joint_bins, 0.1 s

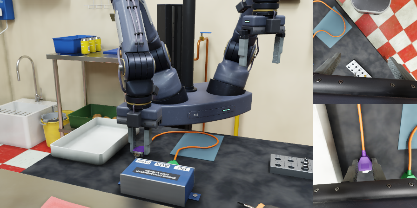R joints 24 25 -3 108 -26 41 36, 396 -389 17, 0 0 -100, 69 72 0, 30. L joints -43 37 -5 74 -13 82 41, 444 -43 239, 0 0 -100, 0 100 0, 110. Torso joints 506. Camera 1095 -655 370, -87 39 -29, 41 91 0

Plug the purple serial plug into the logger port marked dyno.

125 127 129 124 129 133 130 1 128 128 128 128 128 128 128 255 128
